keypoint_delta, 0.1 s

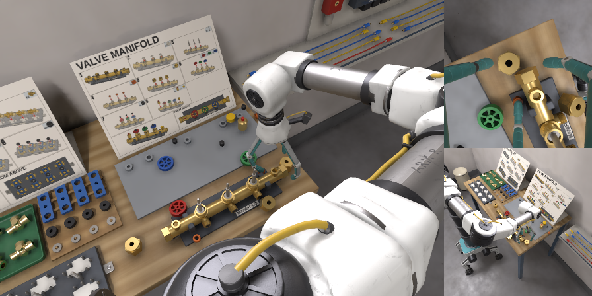R 137 731 466, 21 98 -3, -38 5 -92, 89, tips 0 -51 199, 44 26 199, -44 26 199. Base. Camera 769, -3 81 59, 100 3 0

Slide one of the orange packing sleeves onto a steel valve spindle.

R493500496502501505498501496t500500500i500500500m500500500 B500500500
